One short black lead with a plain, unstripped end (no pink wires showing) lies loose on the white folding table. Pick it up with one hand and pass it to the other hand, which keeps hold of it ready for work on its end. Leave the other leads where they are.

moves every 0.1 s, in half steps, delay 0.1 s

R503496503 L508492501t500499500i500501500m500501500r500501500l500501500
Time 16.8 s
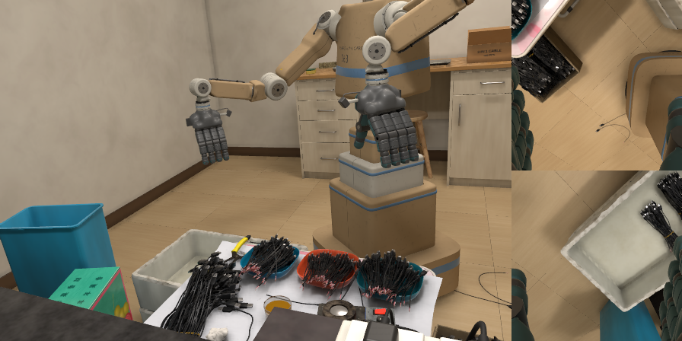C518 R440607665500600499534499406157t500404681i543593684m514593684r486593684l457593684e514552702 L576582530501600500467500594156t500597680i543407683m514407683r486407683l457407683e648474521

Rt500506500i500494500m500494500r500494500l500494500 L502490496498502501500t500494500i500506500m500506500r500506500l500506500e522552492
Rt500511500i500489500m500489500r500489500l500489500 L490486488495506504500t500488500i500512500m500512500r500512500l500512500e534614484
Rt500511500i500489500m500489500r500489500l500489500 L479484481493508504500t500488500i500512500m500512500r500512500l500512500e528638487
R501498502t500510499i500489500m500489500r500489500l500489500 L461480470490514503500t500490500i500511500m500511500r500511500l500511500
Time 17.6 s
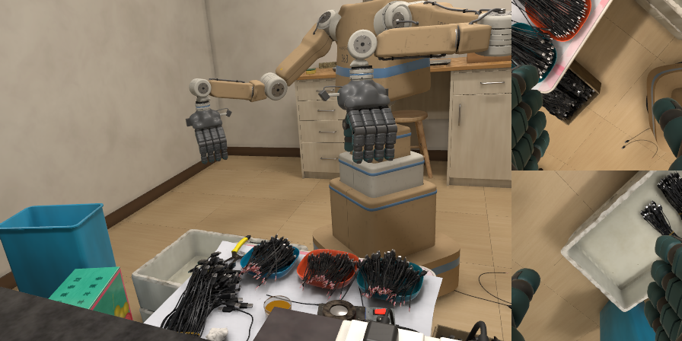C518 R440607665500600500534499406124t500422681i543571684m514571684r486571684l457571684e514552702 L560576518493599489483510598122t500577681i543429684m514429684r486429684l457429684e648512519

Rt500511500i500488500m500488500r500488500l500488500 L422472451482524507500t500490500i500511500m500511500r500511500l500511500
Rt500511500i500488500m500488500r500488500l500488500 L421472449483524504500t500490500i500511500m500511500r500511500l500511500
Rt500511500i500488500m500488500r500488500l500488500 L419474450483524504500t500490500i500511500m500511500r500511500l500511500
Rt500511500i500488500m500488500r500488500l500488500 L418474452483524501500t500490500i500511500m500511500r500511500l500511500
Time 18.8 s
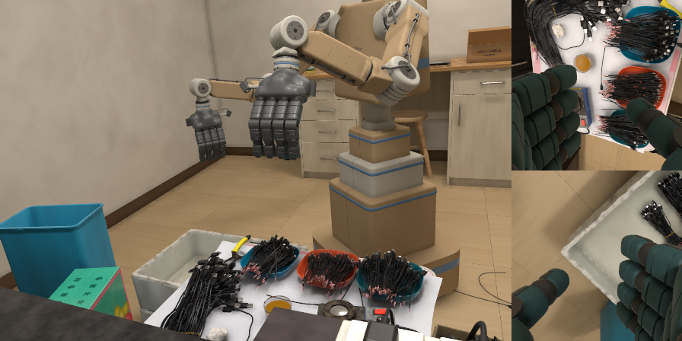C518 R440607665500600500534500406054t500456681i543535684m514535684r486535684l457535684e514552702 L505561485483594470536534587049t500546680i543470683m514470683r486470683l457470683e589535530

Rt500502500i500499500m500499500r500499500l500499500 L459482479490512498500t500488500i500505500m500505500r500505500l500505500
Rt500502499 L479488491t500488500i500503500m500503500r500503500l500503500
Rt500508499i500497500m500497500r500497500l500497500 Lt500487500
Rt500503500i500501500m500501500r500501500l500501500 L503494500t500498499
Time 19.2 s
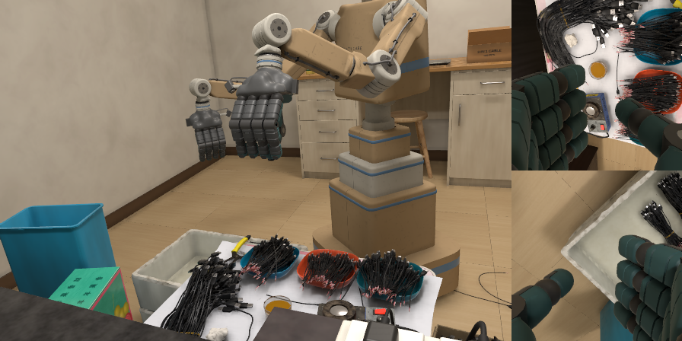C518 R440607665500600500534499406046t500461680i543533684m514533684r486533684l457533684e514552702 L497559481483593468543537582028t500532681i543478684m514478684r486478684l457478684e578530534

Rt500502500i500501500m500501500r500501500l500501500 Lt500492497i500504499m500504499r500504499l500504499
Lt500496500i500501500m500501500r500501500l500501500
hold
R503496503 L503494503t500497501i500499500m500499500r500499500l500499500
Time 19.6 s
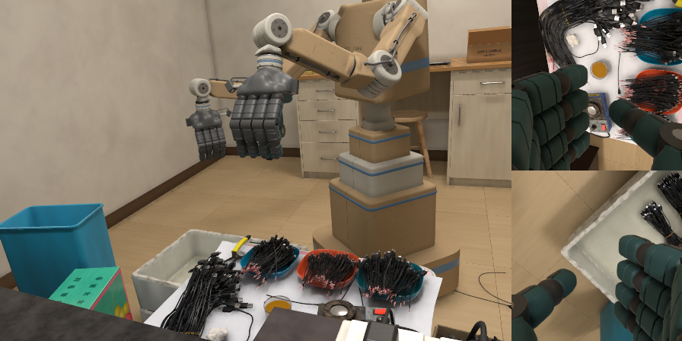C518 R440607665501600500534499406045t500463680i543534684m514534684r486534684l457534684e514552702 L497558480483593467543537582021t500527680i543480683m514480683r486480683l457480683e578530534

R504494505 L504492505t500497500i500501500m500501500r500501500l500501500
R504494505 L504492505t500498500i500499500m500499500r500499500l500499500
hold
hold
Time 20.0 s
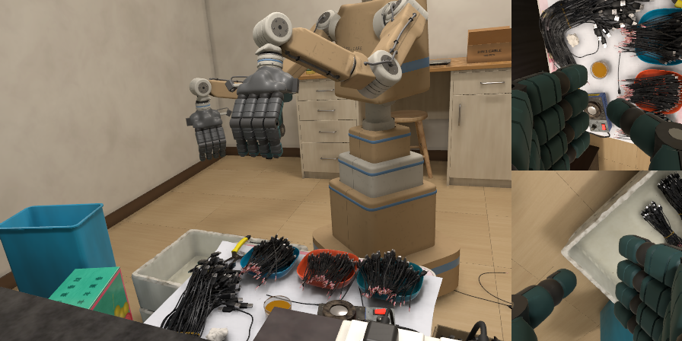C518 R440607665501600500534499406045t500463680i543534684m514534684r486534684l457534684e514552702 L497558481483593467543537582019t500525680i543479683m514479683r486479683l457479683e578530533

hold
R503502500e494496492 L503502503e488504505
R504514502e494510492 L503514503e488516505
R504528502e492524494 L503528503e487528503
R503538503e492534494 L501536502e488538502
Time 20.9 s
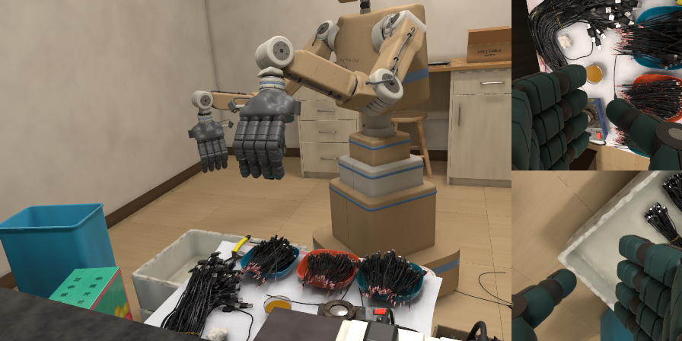C518 R441621665501600500534499406045t500463680i543534684m514534684r486534684l457534684e514564702 L497572481483593467543537582020t500525680i543479683m514479683r486479683l457479683e579542532

R503534503e489538496 L503532503500500500500e486540499
R503536503e491540495 L503536503e487542500
R501540502e491540495 L501538502e487542500
R503538500e491540495 L501538502e487542500
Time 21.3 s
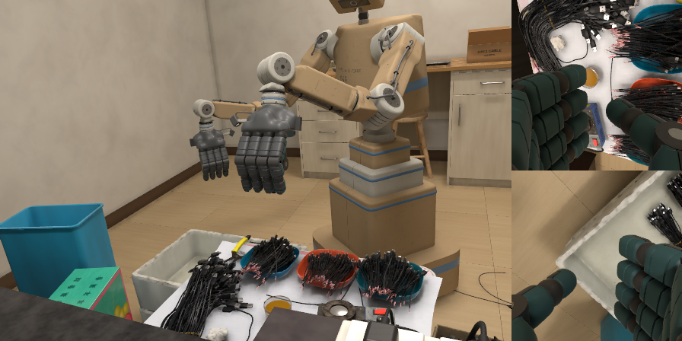C518 R441630665501600500534500406045t500463680i543534684m514534684r486534684l457534684e514575703 L497581481483593467544537582020t500525680i543479683m514479683r486479683l457479683e579552531

R504536502e491540495 L503534503e487540497
R503534503e489538496 L503532503e489540499
R501536502e489538496 L501532502e489540499
R501536502e489540496 L501534502e487540497
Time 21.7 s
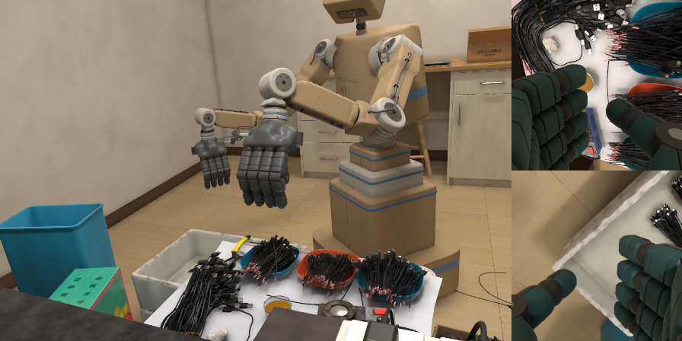C518 R441638665501600500534500406045t500463680i543534684m514534684r486534684l457534684e513586703 L497590481483593467544537582020t500525680i543479683m514479683r486479683l457479683e579561529

R501534502e489540496 L501534502e487542497
R501536502e489540496 L503534503e490542498
R501534502e489540496 L503532503e490542498
R501530502e489542496 L503530503e489540496
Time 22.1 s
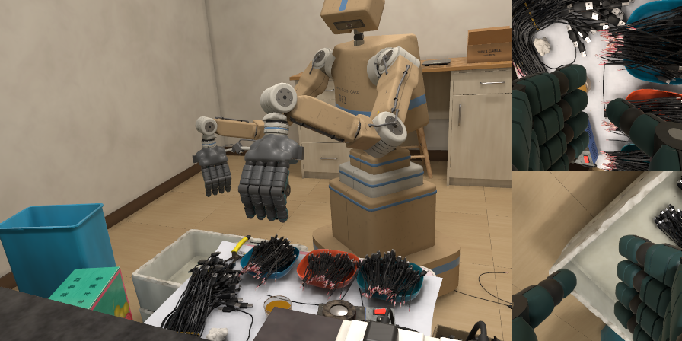C518 R441647665501600500534500406045t500463680i543534684m514534684r486534684l457534684e512596704 L497598481483593467544537582020t500525680i543479683m514479683r486479683l457479683e580570528

R501524502e487542497 L503524503e488538495
R501514502e487530497 L501512502e488528495
R500502500498500501500 L501498502
hold
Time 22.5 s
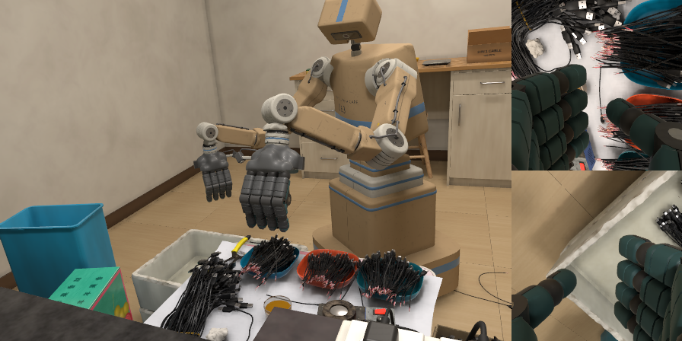C518 R440652665500600499534499406045t500463680i543534684m514534684r486534684l457534684e511606705 L497603481483593467544537582020t500525680i543479683m514479683r486479683l457479683e579578525

hold
hold
R501500502
L503500500
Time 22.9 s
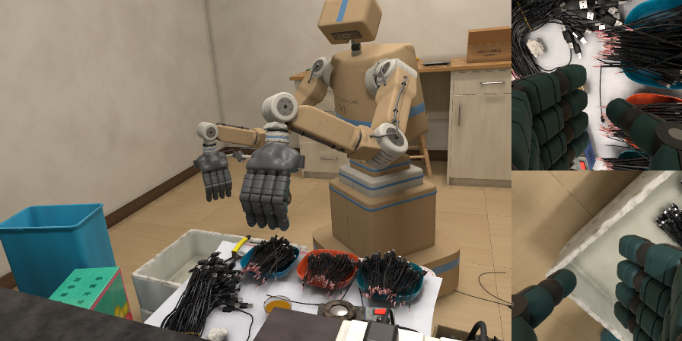C518 R441652665500600499534499406045t500463680i543534684m514534684r486534684l457534684e511606705 L497603481483593467544537582020t500525680i543479683m514479683r486479683l457479683e579578525

L503512495498500501500
L507528486
L510550478
L511564473
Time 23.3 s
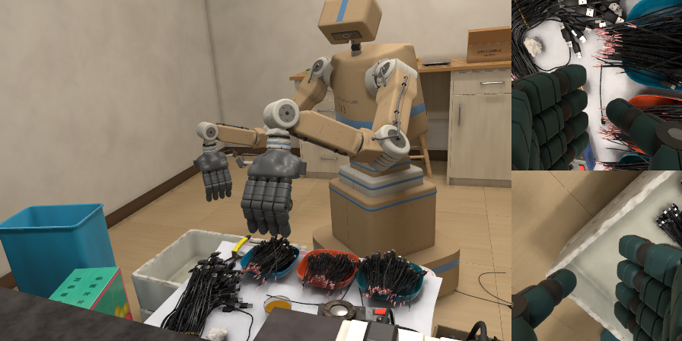C518 R441652665500600499534499406045t500463680i543534684m514534684r486534684l457534684e511606705 L498608478483593467543537582020t500525680i543479683m514479683r486479683l457479683e581579525

L511566470
L510560471498498501500
L509546479
L507532486
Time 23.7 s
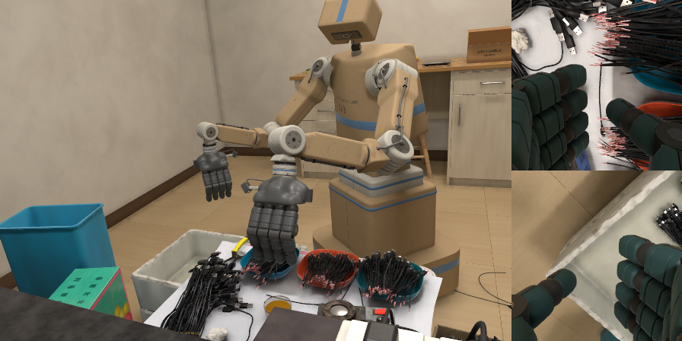C518 R441652665500600499534499406045t500463680i543534684m514534684r486534684l457534684e511606705 L500622472483593467543537582020t500524680i543479683m514479683r486479683l457479683e584583526

L503512495
L503500500
hold
hold
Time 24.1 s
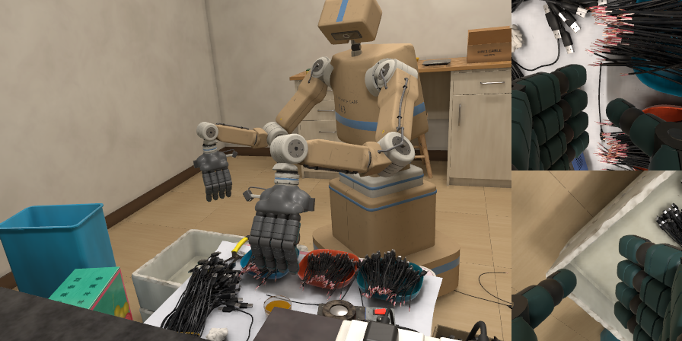C518 R441652665500600499534499406045t500463680i543534684m514534684r486534684l457534684e511606705 L500626470483593467543538582020t500524680i543479683m514479683r486479683l457479683e585585527

Lt500492500
Lt500481494
Lt500480494
Lt500481493
Lt500486495
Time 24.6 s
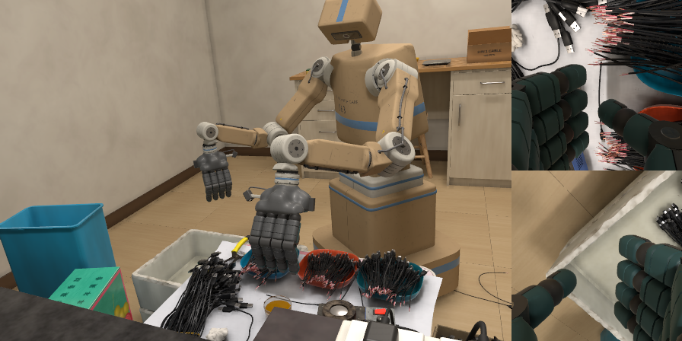C518 R441652665500600499534499406045t500463680i543534684m514534684r486534684l457534684e511606705 L500626470483593466543538582007t500512677i543479683m514479683r486479683l457479683e585585527

hold
hold
hold
hold
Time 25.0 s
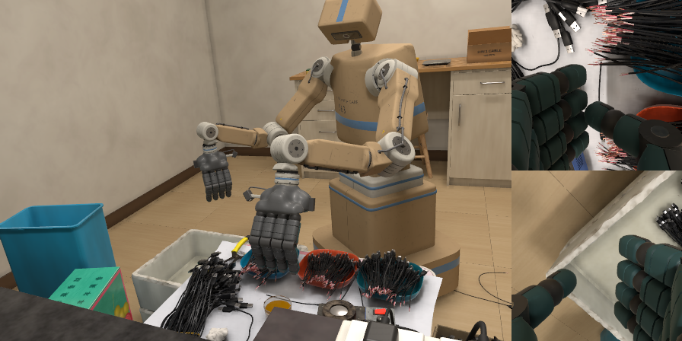C518 R441652665500600499534499406045t500463680i543534684m514534684r486534684l457534684e511606705 L500626470483593466543538582000t500500673i543479683m514479683r486479683l457479683e585585527

L497512490501502502500
L493528480503504500500
L494534484
L496530493
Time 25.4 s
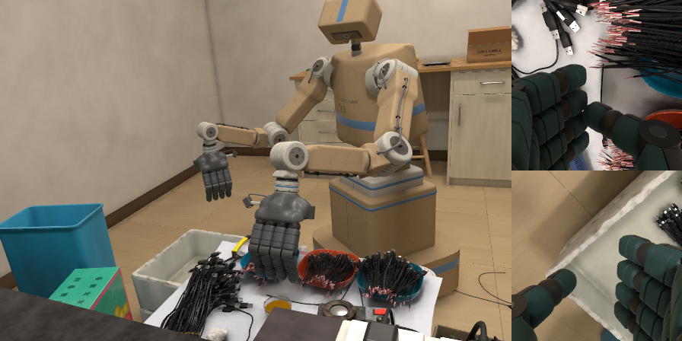C518 R441652665500600499534499406045t500463680i543534684m514534684r486534684l457534684e511606705 L499630467482593468544536582000t500499673i543479683m514479683r486479683l457479683e583585527

L502532499500500500500
L503532500
L501528502
L503524503
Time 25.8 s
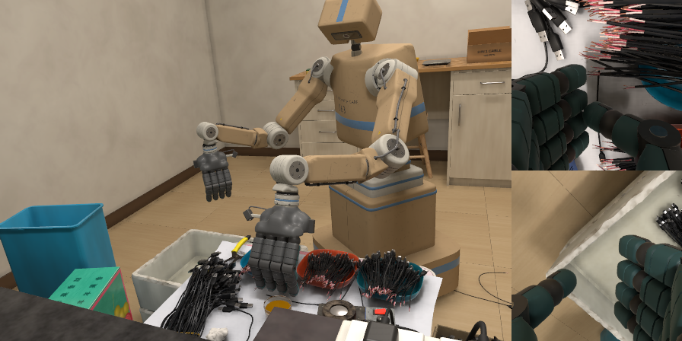C518 R441652665500600499534499406045t500463680i543534684m514534684r486534684l457534684e511606705 L498638466482593469544536582000t500499673i543479683m514479683r486479683l457479683e581586529

L503512503
hold
hold
hold
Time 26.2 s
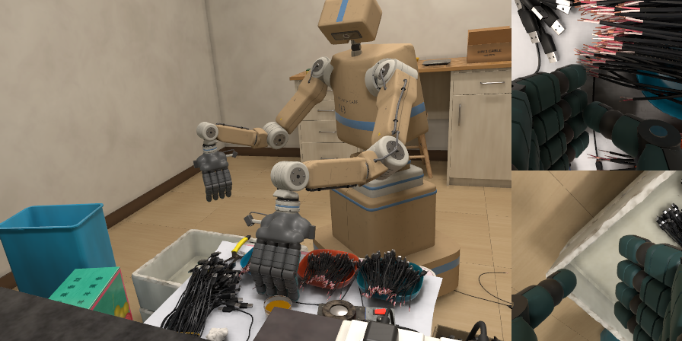C518 R441652665500600499534499406045t500463680i543534684m514534684r486534684l457534684e511606705 L498641466482593469544536582000t500499673i543479683m514479683r486479683l457479683e581588530

hold
hold
hold
hold
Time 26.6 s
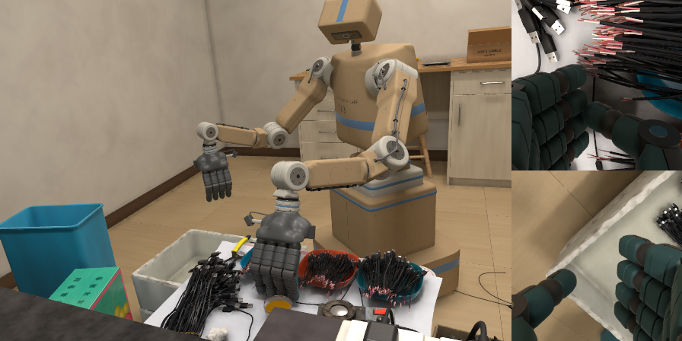C518 R441652665500600499534499406045t500463680i543534684m514534684r486534684l457534684e511606705 L498641466482593469544536582000t500499673i543479683m514479683r486479683l457479683e582588530

hold
hold
hold
hold
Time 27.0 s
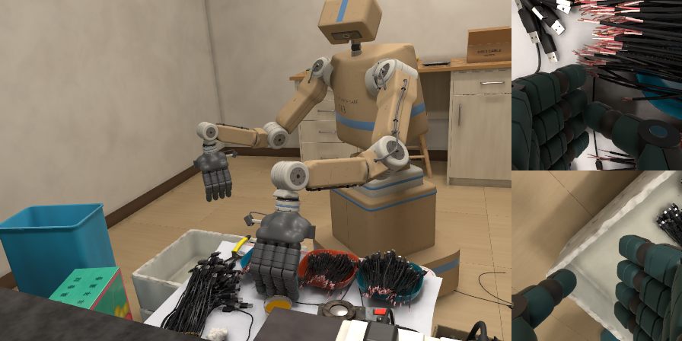C518 R441652665500600499534499406045t500463680i543534684m514534684r486534684l457534684e511606705 L498641466482593469544536582000t500499673i543479683m514479683r486479683l457479683e582588530

hold
L501500502
L501506502
L503510503
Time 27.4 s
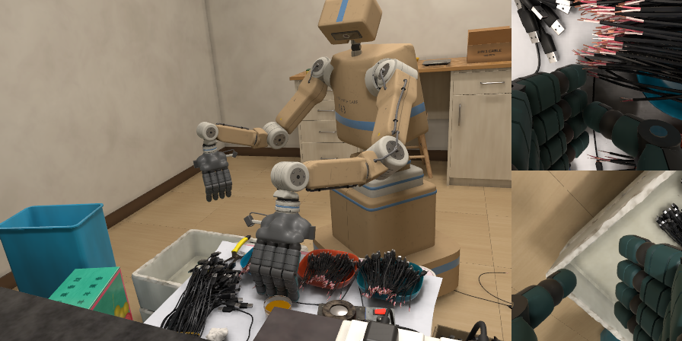C518 R441652665500600499534499406045t500463680i543534684m514534684r486534684l457534684e511606705 L498642466482593469544536582000t500499673i543479683m514479683r486479683l457479683e581588530

L503508503
L501508502
L501506502
hold
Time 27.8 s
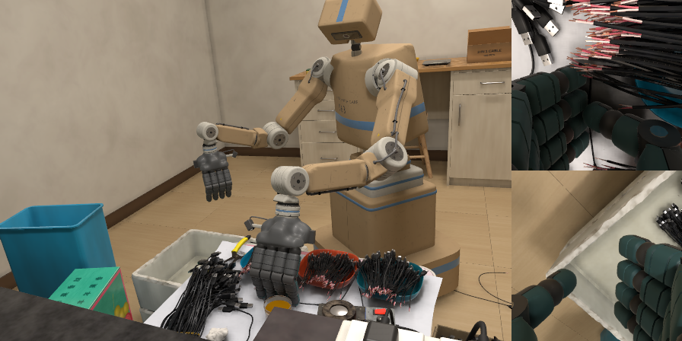C518 R441652665500600499534499406045t500463680i543534684m514534684r486534684l457534684e511606705 L498644466482593468544536582000t500499672i543479683m514479683r486479683l457479683e581589531

hold
Lt500500499i500507500m500507500r500507500l500507500
Li500507501m500507501r500507501l500507501
Lr500506501l500506501
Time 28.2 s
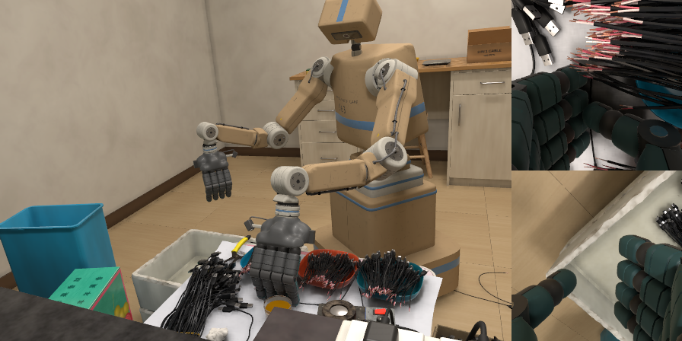C518 R441652665500600499534499406045t500463680i543534684m514534684r486534684l457534684e511606704 L498644466482593468544537582000t500498672i543481684m514481684r486481684l457481684e581589531

Li500504500m500503500r500503500l500503500
L505508506t500500501r500501500l500501500
Li500504499
hold
Li500505499
Li500505498m500501500l500499500
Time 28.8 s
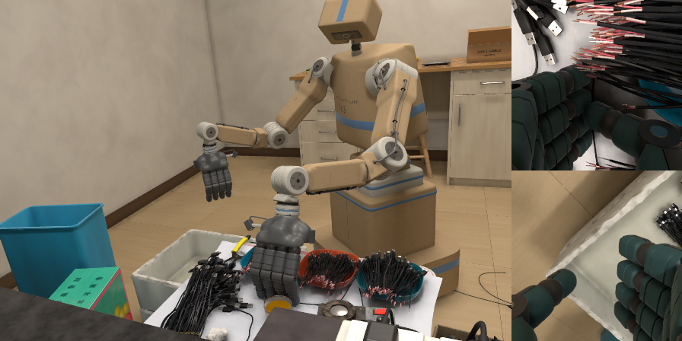C518 R441652665500600499534499406045t500463680i543534684m514534684r486534684l457534684e511606704 L498644466482593467544538581000t500499673i543483685m514483685r486483685l457483685e581589531

Li500506498r500499500
hold
Li500507498
Lt500498499i500498500m500498500r500498500l500498500
Li500492500m500492500r500492500l500492500
Li500493499m500493499r500493499l500493499
Lt500499499i500493499m500493499r500493499l500493499
Li500492500m500492500r500492500l500492500
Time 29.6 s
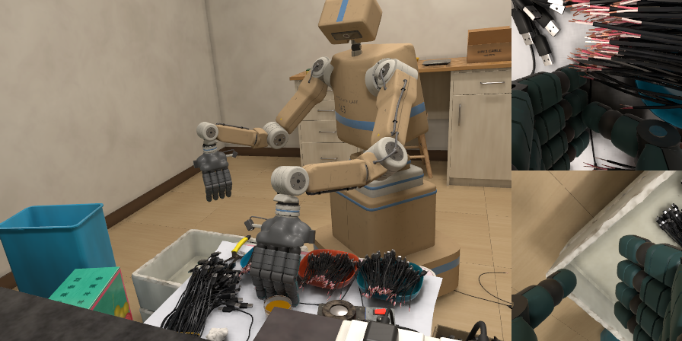C518 R441652665500600499534499406045t500463680i543534684m514534684r486534684l457534684e511606704 L498645466482593468544537582000t500498672i543477684m514477684r486477684l457477684e581589531

Li500493501m500493501r500493501l500493501
Lt500499499i500496502m500496502r500496502l500496502
Li500504502m500504502r500504502l500504502
Li500506502m500506502r500506502l500506502
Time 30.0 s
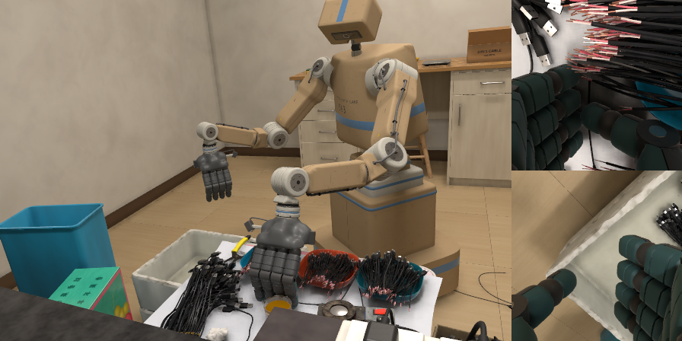C518 R441652665500600499534499406045t500463680i543534684m514534684r486534684l457534684e511606704 L498645466482593468544536582000t500497671i543471685m514471685r486471685l457471685e581589531

Lt500501500i500507501m500507501r500507501l500507501
Li500510499m500510499r500510499l500510499
Li500511497m500511497r500511497l500511497
hold
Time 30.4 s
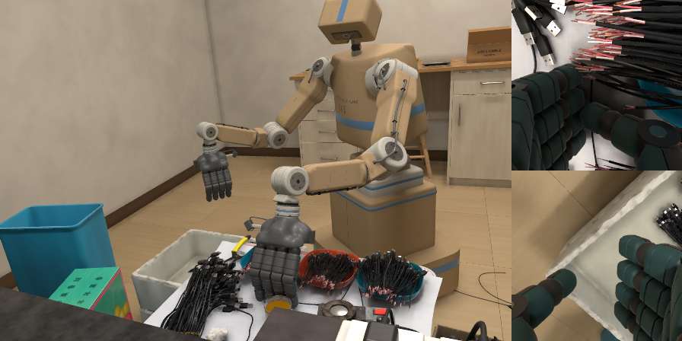C518 R441652665500600499534499406045t500463680i543534684m514534684r486534684l457534684e511606705 L498644466482593467544537581000t500497671i543476687m514476687r486476687l457476687e581589531

Li500503497m500503497r500503497l500503497
Li500497498m500497498r500497498l500497498
Li500494499m500494499r500494499l500494499
L505504506500500500500i500491500m500491500r500491500l500491500
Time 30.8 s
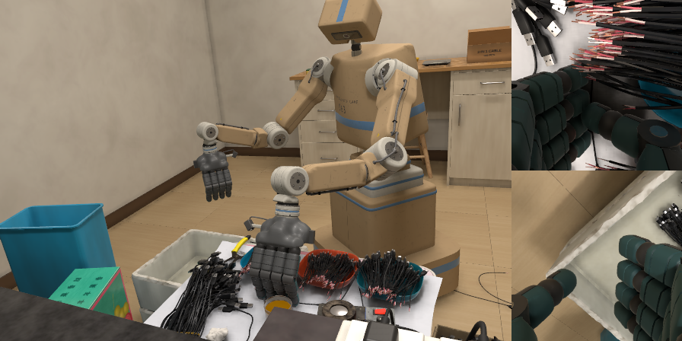C518 R441652665500600499534499406045t500463680i543534684m514534684r486534684l457534684e511606704 L498644466482593467544537581000t500497671i543480684m514480684r486480684l457480684e581589531

L505498503495500504500i500490502m500490502r500489502l500489502
L505494503490500506500i500492503m500492503r500492503l500492503
L504494505485500507500i500499502m500499502r500499502l500499502
L504498507484500509500t500499501i500504501m500504501r500504501l500504501
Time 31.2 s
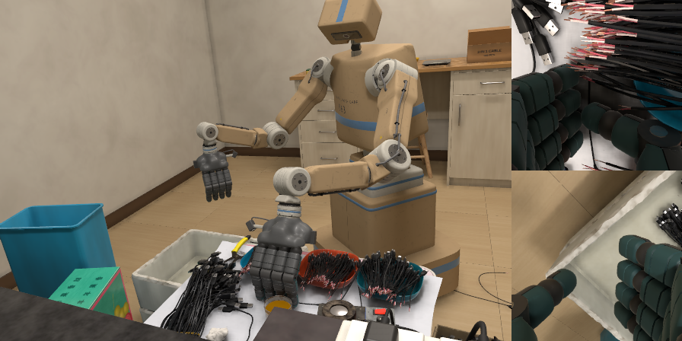C518 R441652665500600499534499406045t500463680i543534684m514534684r486534684l457534684e511606705 L498645466480591464544542580001t500497671i543470685m514470685r486470685l457470685e584592531

L504500505486500509500i500506499m500506499r500506499l500506499
L503500503491500508500i500505499m500505499r500505499l500505499
L501500502494500505500
L500500500
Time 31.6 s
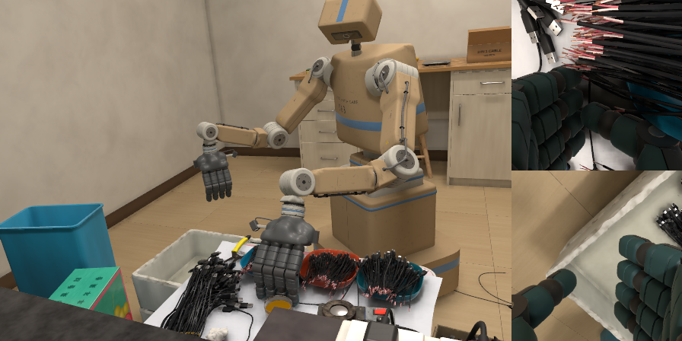C518 R441652665500600499534499406045t500463680i543534684m514534684r486534684l457534684e511606705 L498645467475586455541552575000t500497672i543474685m514474685r486474685l457474685e590597532

L499500496t500501500
L498500494t500502500i500501500m500501500r500501500l500501500
L498498494t500504501
L498498494t500506501
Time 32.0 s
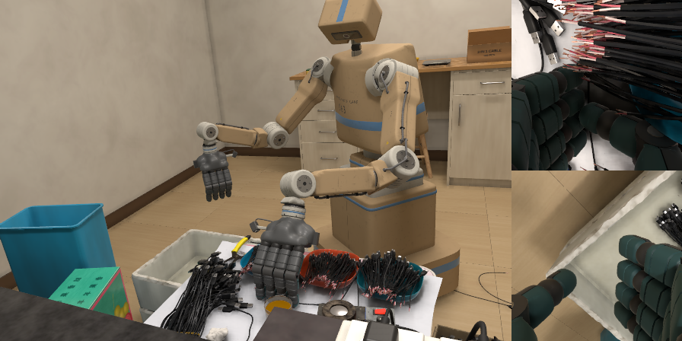C518 R441652665500600499534499406045t500463680i543534684m514534684r486534684l457534684e511606705 L498646466474585454540553575000t500495671i543476685m514476685r486476685l457476685e590597533

Lt500507502
Lt500507503
Lt500506504
Lt500505505
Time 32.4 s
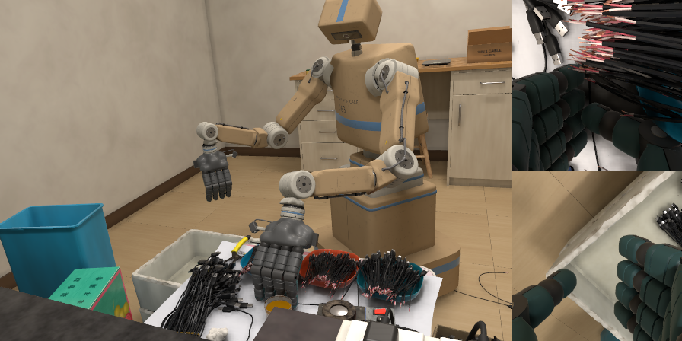C518 R441652665500600499534499406045t500463680i543534684m514534684r486534684l457534684e511606705 L497645465474585454540553575000t500498670i543476685m514476685r486476685l457476685e589596532

Lt500504505i500509499m500509499r500509499l500509499
Lt500503505i500511498m500511498r500511498l500511498
Lt500502505i500511498m500511498r500511498l500511498
Lt500501504i500509498m500509498r500509498l500509498
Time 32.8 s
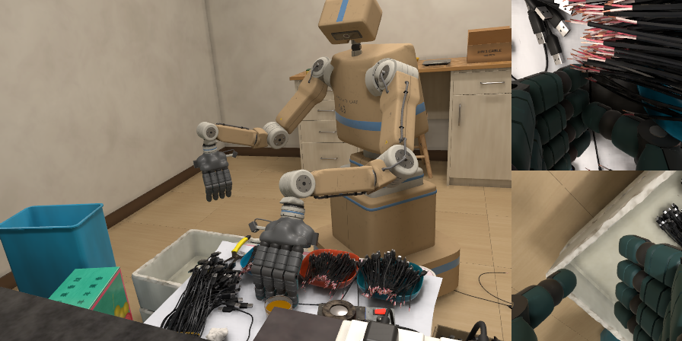C518 R441652665500600499534499406045t500463680i543534684m514534684r486534684l457534684e511606704 L497645465474585454540553575000t500498672i543483684m514483684r486483684l457483684e589596532

L503506500500500500500t500500501i500507498m500507498r500507498l500507498
L503506500t500499499i500507498m500507498r500507498l500507498
Li500512495m500512495r500512495l500511495
Li500514494m500514494r500514494l500514494
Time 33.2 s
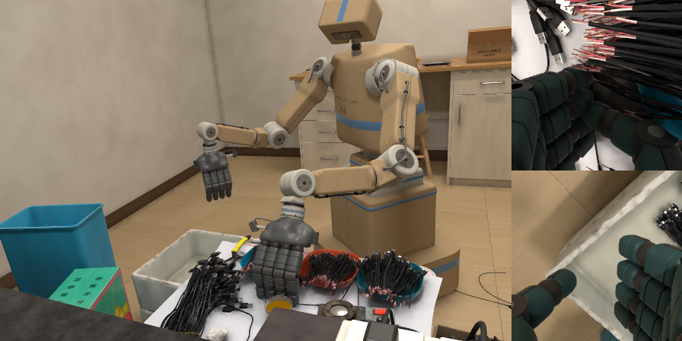C518 R441652665500600499534499406045t500463680i543534684m514534684r486534684l457534684e511606704 L497645465474584453540554574000t500498674i543486684m514486684r486486684l457486684e589596532

Li500514494m500514494r500514494l500514494
Li500514494m500514494r500514494l500514494
Lt500497499i500514494m500514494r500514494l500514494
hold
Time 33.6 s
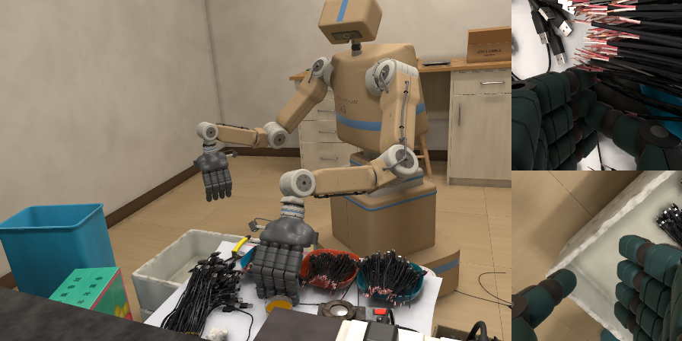C518 R441652665500600499534499406045t500463680i543534684m514534684r486534684l457534684e511606704 L497644465473584453540554574000t500500674i543489683m514489683r486489683l457490683e589596532

hold
Li500513494m500513494r500513494l500513494
hold
hold
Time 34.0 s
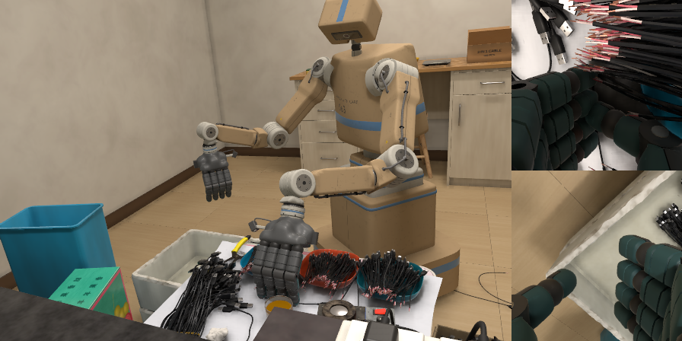C518 R441652665500600499534499406045t500463680i543534684m514534684r486534684l457534684e511606704 L497644464473584453540554574000t500501674i543490683m514490683r486490683l457491683e589596532

hold
hold
Ll500512494
Li500512494
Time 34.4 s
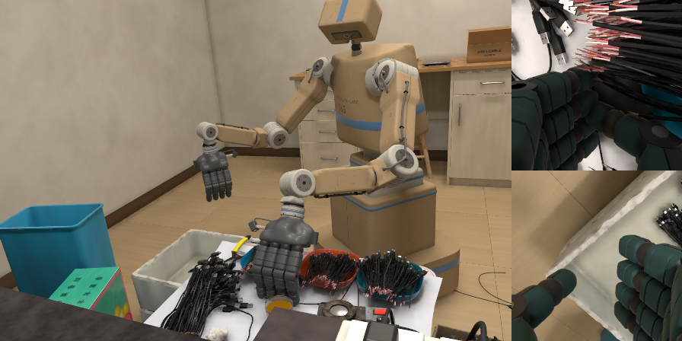C518 R441652665500600499534499406045t500463680i543534684m514534684r486534684l457534684e511606704 L497644464473584453540554574000t500501674i543491683m514491683r486491683l457491683e589596532

hold
Lm500512494r500512494
L504504505
L504498505l500511494
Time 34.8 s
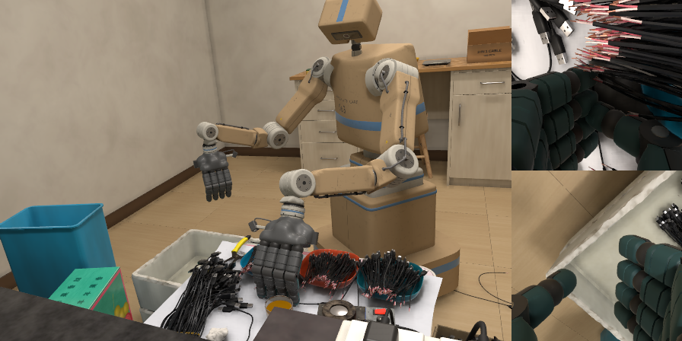C518 R441652665500600499534499406045t500463680i543534684m514534684r486534684l457534684e511606704 L497644464473584453540554574000t500501674i543491683m514490683r486490683l457491683e589596532

L504492502503500497500
L503488500
L501482502502500499500i500507497m500507497r500507497l500507497
L501480502i500503499m500503499r500503499l500502499
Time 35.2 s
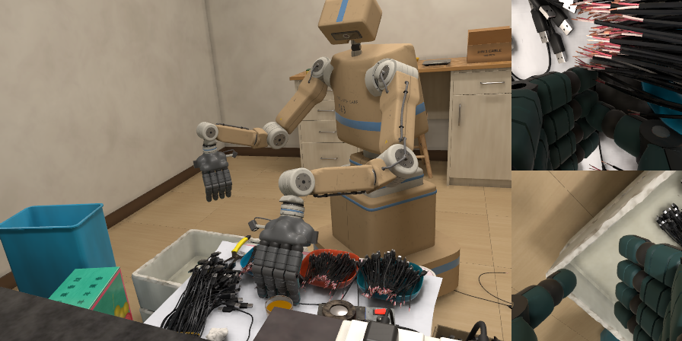C518 R440652665500600499534499406045t500463680i543534684m514534684r486534684l457534684e511606704 L497644464475585454541552575000t500502674i543491682m514491682r486491682l457491682e589595532

Li500501499m500501499r500501499l500501499
Li500501499m500501499r500501499l500501499
hold
hold
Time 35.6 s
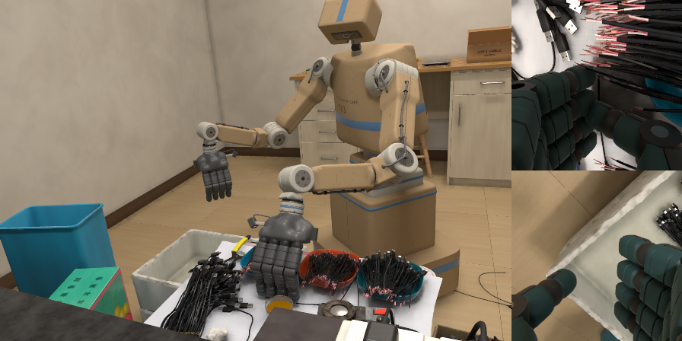C518 R441652665500600499534499406045t500463680i543534684m514534684r486534684l457534684e511606705 L497642464475585455541552575000t500500673i543488683m514488683r486488683l457488683e589594531

Lt500500501i500493500m500493500r500493500l500493500
Lt500501500
Lt500501500i500492500m500492500r500492500l500492500
Lt500501500i500493500m500493500r500493500l500493500
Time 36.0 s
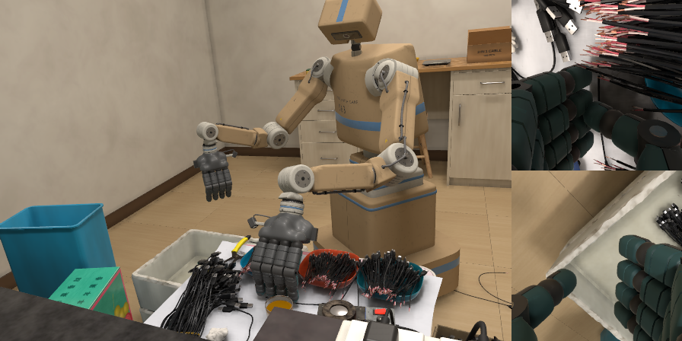C518 R441652665500600499534499406045t500463680i543534684m514534684r486534684l457534684e511606705 L497642464475585454541552575000t500499673i543483683m514483683r486483683l457483683e589594531

hold
hold
hold
hold
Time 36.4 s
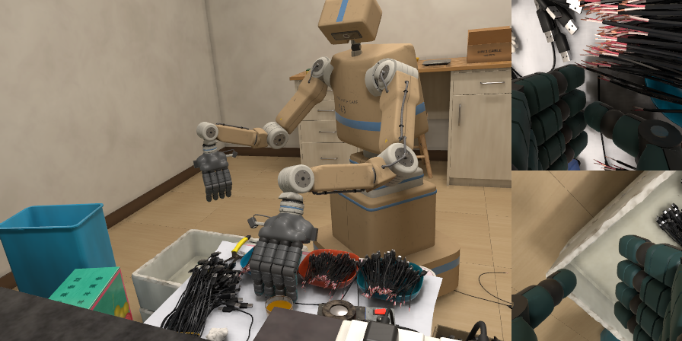C518 R441652665500600499534499406045t500463680i543534684m514534684r486534684l457534684e511606705 L497642464475585454541552575000t500500673i543477683m514477683r486477683l457477683e589594531

hold
L503498503504496499500
L504502505507494496500
L507502505507494496500
